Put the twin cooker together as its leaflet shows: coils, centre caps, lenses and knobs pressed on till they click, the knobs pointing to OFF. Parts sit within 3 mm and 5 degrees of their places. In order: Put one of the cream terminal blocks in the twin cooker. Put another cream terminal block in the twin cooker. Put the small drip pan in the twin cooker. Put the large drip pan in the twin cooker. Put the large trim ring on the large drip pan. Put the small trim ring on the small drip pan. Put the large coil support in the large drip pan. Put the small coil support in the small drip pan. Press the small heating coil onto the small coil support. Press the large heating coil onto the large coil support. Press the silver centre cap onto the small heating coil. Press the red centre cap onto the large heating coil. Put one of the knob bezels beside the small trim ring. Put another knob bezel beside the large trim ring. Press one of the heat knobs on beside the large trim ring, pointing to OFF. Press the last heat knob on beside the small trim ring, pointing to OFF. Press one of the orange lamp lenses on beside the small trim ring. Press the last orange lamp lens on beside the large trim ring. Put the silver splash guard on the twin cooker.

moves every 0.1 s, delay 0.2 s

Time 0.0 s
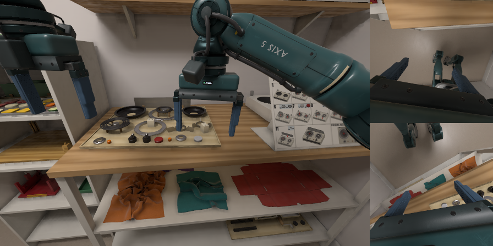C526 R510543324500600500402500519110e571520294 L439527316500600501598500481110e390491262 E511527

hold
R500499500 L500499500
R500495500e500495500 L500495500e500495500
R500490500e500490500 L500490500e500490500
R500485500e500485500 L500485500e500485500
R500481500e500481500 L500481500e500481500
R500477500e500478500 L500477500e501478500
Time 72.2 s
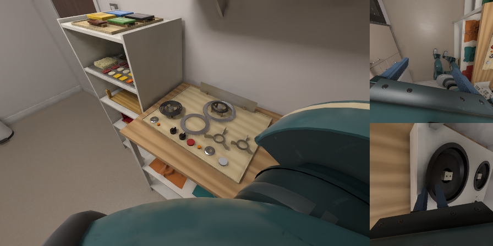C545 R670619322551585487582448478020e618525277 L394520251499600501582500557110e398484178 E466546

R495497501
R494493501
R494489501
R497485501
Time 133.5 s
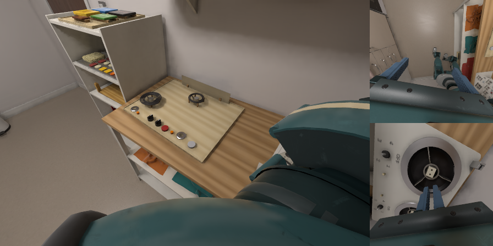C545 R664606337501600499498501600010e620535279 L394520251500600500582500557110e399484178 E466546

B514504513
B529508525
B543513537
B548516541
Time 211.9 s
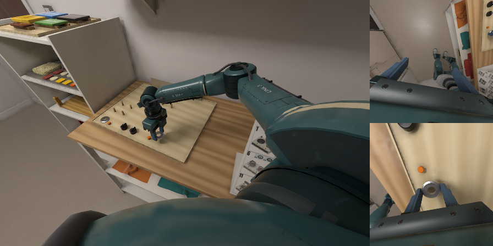C545 R468627358500600501544499590046e539550344 L394520251499600501582500557110e398484178 E466546

hold
hold
hold
Re502506499
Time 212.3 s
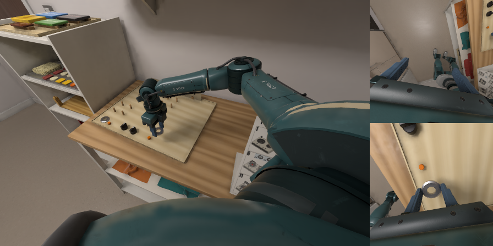C545 R469624358500600500544500590046e539549344 L394520251499600501582500557110e398484178 E466546

Re503514498
R500501500e504518497
Re504519496
hold
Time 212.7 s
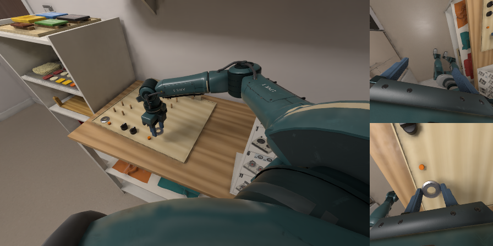C545 R469624358500600500544500590046e540553343 L394520251499600501582500557110e398484178 E466546

R500500500500501500500e501507498
R500500500
hold
hold
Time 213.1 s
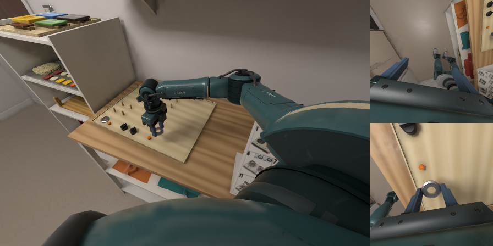C545 R469624358500600500545500589046e541558342 L394520251499600501582500557110e398484178 E466546

R512480502
R526462504500501500500
R539464506
R549477507499502500500
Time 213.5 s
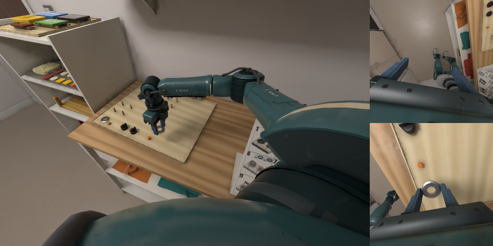C545 R474616359500600501546499589046e547554343 L394520251499600501582500557110e398484178 E466546

R554489508499502500500
R556497509500502500500
R556500509500502499500
R556500509499502499500
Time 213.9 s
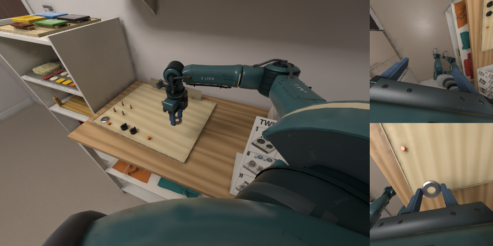C545 R499610363499600501548500588046e568550340 L394520251499600501582500557110e398484178 E466546

R555500508499502500500
R557501507500502500500
R556500504500502500500
R557500503500503500500
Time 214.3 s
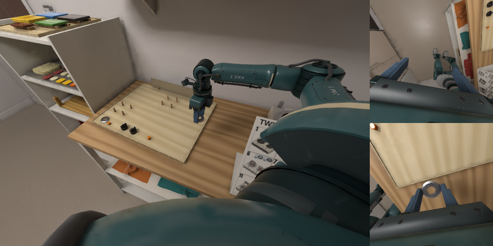C545 R524610366500600500551500586046e586546331 L394520251499600501582500557110e398484178 E466546

R556500500
R557500498500502499500
R556500495500503499500
R556500492500503500500
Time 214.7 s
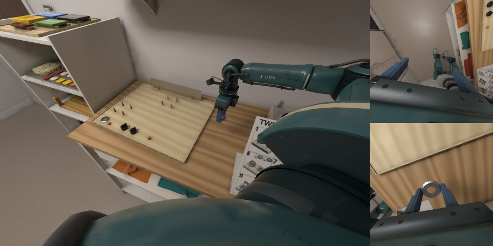C545 R545610366500600500553500585046e601541318 L394520251499600501582500557110e398484178 E466546

R555500489500503500500
R555500488e520488466
R554501485499502500500e518489464
R553500483500503500500e515487464
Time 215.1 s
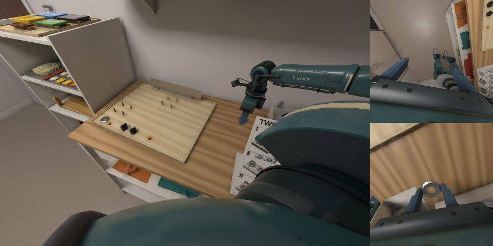C545 R572610361500600500557500582046e611534303 L394520251499600501582500557110e398484178 E466546

R553500481500503500500e513486463
R554500479500503500500e510490466
R554500480
R552500480500502499500
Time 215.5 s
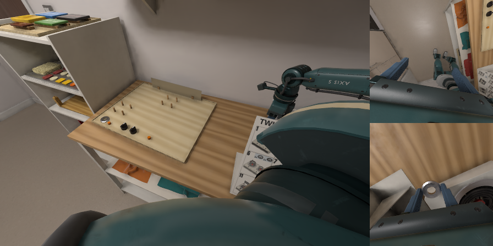C545 R592610353500600500560500580046e617529287 L394520251499600501582500557110e398484178 E466546

R553500479500503499500
R552500480500503500500e503497475
R553500479e503502477
R553500479500502500500
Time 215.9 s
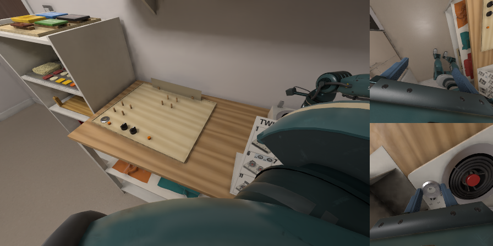C545 R615610344500600500563500578046e619526275 L394520251499600501582500557110e398484178 E466546

R553500479
R552500479500502499500
R552500478500502499500
R552500477500502500500e501509492
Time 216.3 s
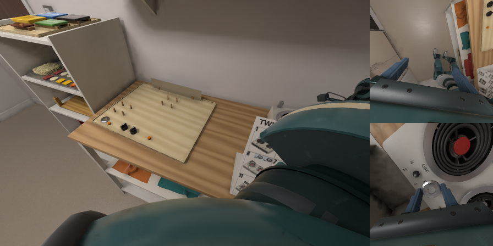C545 R640610334500600500565500576046e619527268 L394520251499600501582500557110e398484178 E466546

R551500475500502500500e501511493
R548500473500502499500e502512496
R541500470
R532502470499501499500
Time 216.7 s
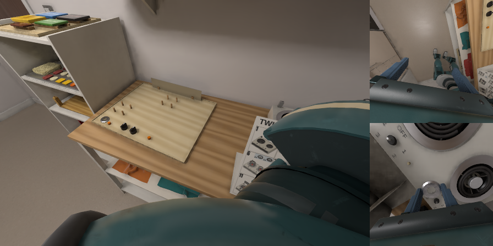C545 R660610324500600500567500574046e620531265 L394520251499600501582500557110e398484178 E466546

R518507480
R507512492
R501509499500500500500
hold
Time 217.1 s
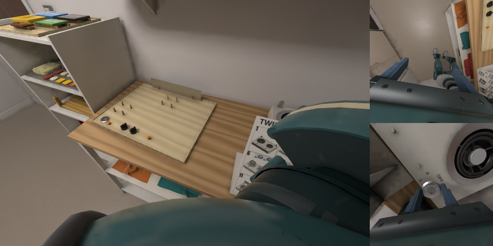C545 R669613315500600500568500573046e620534264 L394520251499600501582500557110e398484178 E466546

hold
hold
hold
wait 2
R500505500
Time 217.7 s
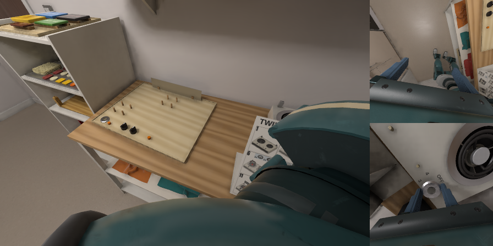C545 R668613315500600500568500573046e620534264 L394520251499600501582500557110e398484178 E466546

R500510500
R500512500
R501510500
R500506500
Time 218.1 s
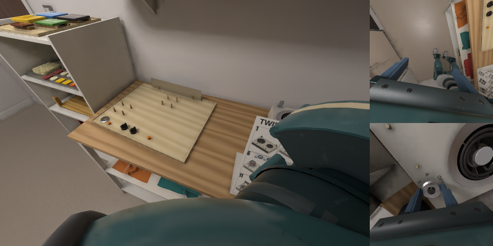C545 R668617315500600500568500573046e620536265 L394520251499600501582500557110e398484178 E466546

hold
hold
hold
hold
hold
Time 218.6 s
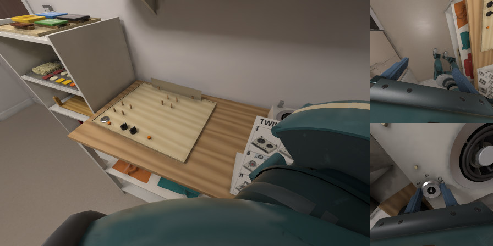C545 R668618315500600500568500573046e620537265 L394520251499600501582500557110e398484178 E466546

R500502500
R500504500
R500505501
R500505500
R500505500
R501505500
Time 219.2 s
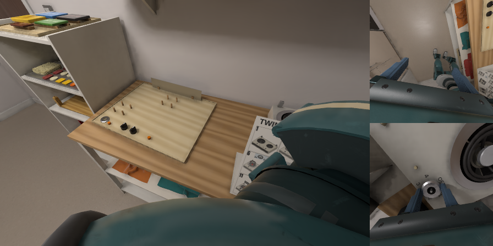C545 R668620315500600500568500573046e620538265 L394520251499600501582500557110e398484178 E466546

hold
R500500500
hold
hold
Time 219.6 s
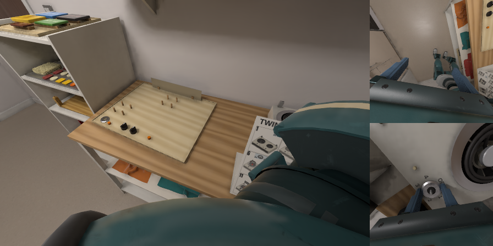C545 R669621315500600500568500573046e620538266 L394520251499600501582500557110e398484178 E466546

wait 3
R500500500500500500515
R500500500500500500511
hold
hold
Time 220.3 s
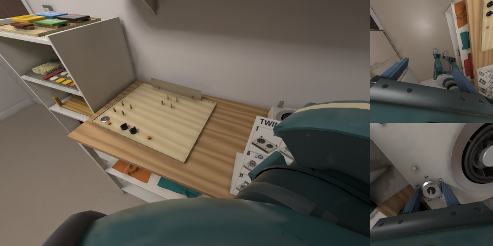C545 R669621315500600500568500573057e620538266 L394520251499600501582500557110e398484178 E466546

hold
R500496500
R500490500
R500481500
R500473501
R502471504
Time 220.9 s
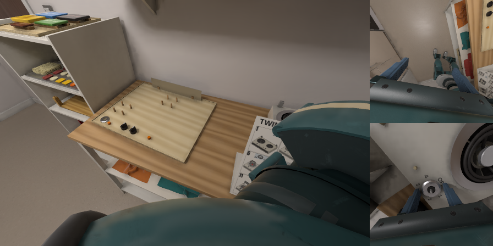C545 R669619315500600500568500573057e620536265 L394520251499600501582500557110e398484178 E466546

R504474510
R505484513
R505493513
R503499509
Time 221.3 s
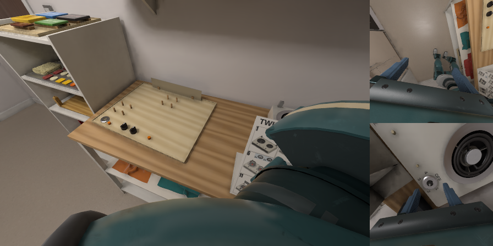C545 R670606319500600500568500573057e620531267 L394520251499600501582500557110e398484178 E466546

R501500504
hold
hold
hold
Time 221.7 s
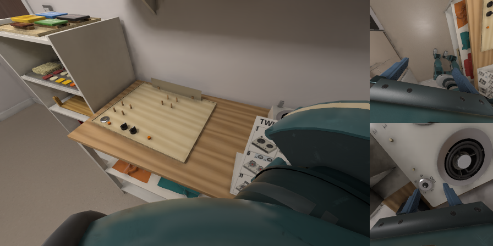C545 R671606321500600500568500573057e620532270 L394520251499600501582500557110e398484178 E466546

B503502501
B512507503
B523514506
B534521509
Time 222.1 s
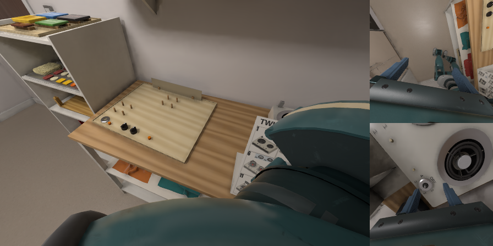C545 R671607321500600500568500573057e619532270 L394520251499600501582501557110e397484178 E466546

B542526512
B549531514
B553533515
B554534515
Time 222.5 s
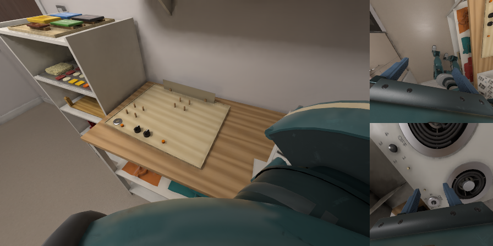C545 R671606321500600500568500573057e623532268 L394520251499600501582500557110e401484177 E466546

B552532514
B547529513
B541526512
B532520509
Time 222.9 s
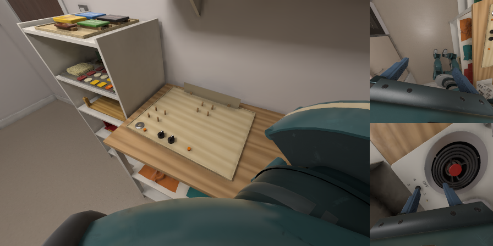C545 R671606321500600500568500573057e620532270 L394520251499600501582500557110e398484178 E466546

B522513506
B511506503
hold
hold
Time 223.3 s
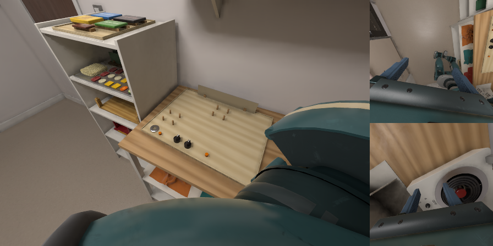C545 R671606321500600499568500573057e621532270 L394520251500600500582500557110e399484178 E466546

hold
hold
hold
hold
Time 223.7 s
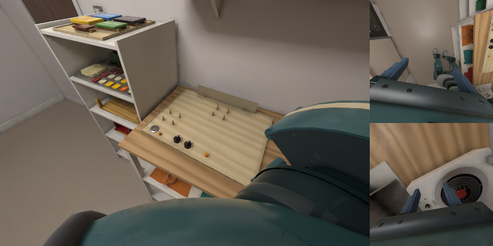C545 R671606321500600500568500573057e620532270 L394520251499600501582500557110e398484178 E466546

hold
R492500502500501500500
R482500505
R470500507500502500500
R460500510500504500500
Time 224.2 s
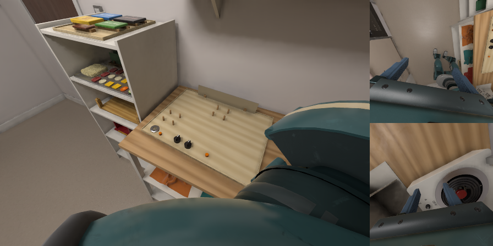C545 R668606322500600500569500573057e620530268 L394520251499600501582500557110e398484178 E466546

R452501512500505500500
R447501513500506501500e498488493
R446500513500506501500
R445500514500506501500
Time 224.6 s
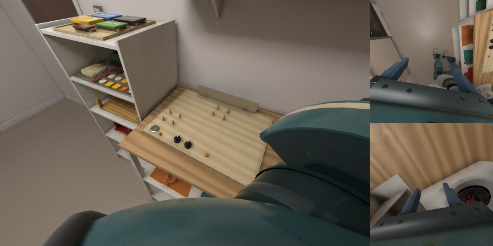C545 R651606326501600500573500569057e619524264 L394520251499600501582500557110e398484178 E466546

R446501513500507500500
R446501514500507500500e498492509
R446501514500507501500e499497512
R446501514500507501500e500500514
